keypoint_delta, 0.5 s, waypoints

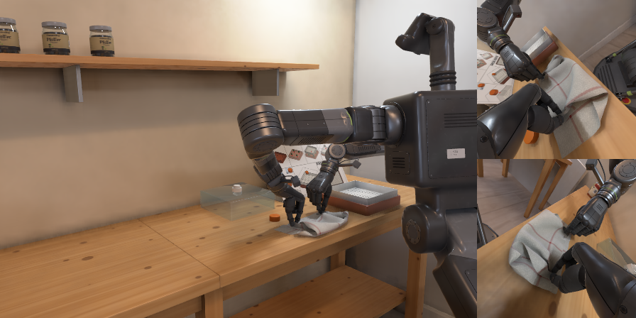R 294 437 1302, 0 100 0, -73 0 -68, 0, tips 15 40 123, 17 54 124, 6 45 63, -10 43 56, -22 42 51. L 178 437 1184, 0 100 0, -78 0 -62, 0, tips 15 -38 124, 17 -52 125, 7 -44 67, -10 -41 60, -21 -40 54. Base. Camera 1156, 0 18 98, 100 2 0

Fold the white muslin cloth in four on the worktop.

R501491495501501500501501500t500507498i501494498m500499501r500500500l500500500 L508488499488498490487501490t500497499i501503499m500500500r500500500l500500500 B500500500
